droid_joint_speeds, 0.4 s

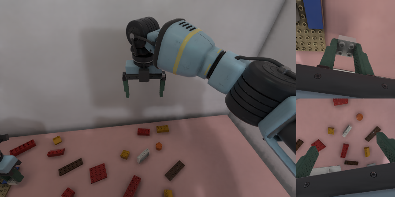R joints 115 0 -79 51 -94 100 -129, 593 -4 313, 0 0 -100, 0 -100 0, 110. L joints 114 74 -122 98 86 -60 22, 418 480 70, 0 -1 -100, -6 -100 1, 31. Torso joints 449. Base. Camera 174 -3 633, 77 -3 -63, -3 -100 0

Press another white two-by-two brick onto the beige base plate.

[0.00, 0.00, 0.00, 0.00, 0.00, 0.00, 0.00, 0.00, -0.17, 0.25, 0.13, -0.59, 0.31, 0.04, -0.64, 1.00, 0.000, 0.000, 0.000, 0.000]
